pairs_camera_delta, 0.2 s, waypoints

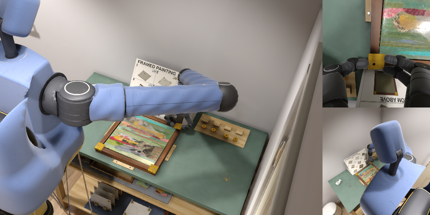R 98 106 2077, -5 72 70, -90 -33 28, 35, tips 0 -30 159, 15 28 161, -15 28 160. Base. Camera 1571, 5 -72 -70

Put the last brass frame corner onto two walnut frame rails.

position x=+1 y=+0 z=+1 rotation rx=+0.1 ry=-0.1 rz=-0.1 grip=-15 thumb thumb_x=+0 thumb_y=+4 thumb_z=-1 index index_x=+0 index_y=-3 index_z=-1 middle middle_x=+0 middle_y=-4 middle_z=-1 | base forward=+0 left=+0 turn_left=+0.0
